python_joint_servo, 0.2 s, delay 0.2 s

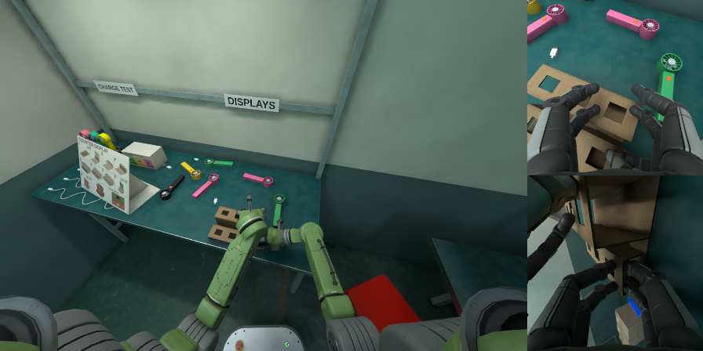R joints -4 -32 69 45 88 -89 117, 446 42 43, 14 86 -49, -12 -47 -87, 0, tips 18 -4 144, 18 7 147, -18 10 148, -18 -3 144. L joints -29 0 8 111 7 -98 151, 545 46 99, 67 6 -74, 10 -100 0, 45, tips 18 30 147, 18 -31 147, -18 -30 147, -18 31 147. Torso joints 716. Base. Camera 108 0 767, 71 -1 -70, -2 -100 0
right.servo_j([-0.067, -0.567, 1.201, 0.783, 1.541, -1.551, 2.047])
right.gripper.move(0.000)
right.move_thumb(0.018, -0.004, 0.144)
right.move_index(0.018, 0.007, 0.147)
right.move_middle(-0.018, 0.010, 0.148)
right.move_ring(-0.018, -0.003, 0.144)
left.servo_j([-0.512, -0.006, 0.133, 1.930, 0.123, -1.709, 2.629])
left.gripper.move(0.045)
left.move_thumb(0.018, 0.030, 0.147)
left.move_index(0.018, -0.031, 0.147)
left.move_middle(-0.018, -0.030, 0.147)
left.move_ring(-0.018, 0.031, 0.147)
torso.move(0.716)
base.move(0.000, 0.000, 0.000)

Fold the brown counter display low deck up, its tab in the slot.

right.servo_j([-0.067, -0.553, 1.199, 0.771, 1.529, -1.554, 2.058])
right.move_thumb(0.019, 0.024, 0.126)
right.move_index(0.018, -0.036, 0.111)
right.move_middle(-0.018, -0.038, 0.107)
right.move_ring(-0.018, 0.034, 0.115)
left.servo_j([-0.507, -0.005, 0.111, 1.902, 0.109, -1.668, 2.623])
left.move_index(0.018, -0.030, 0.147)
left.move_middle(-0.018, -0.039, 0.148)
left.move_ring(-0.018, 0.046, 0.149)
torso.move(0.715)
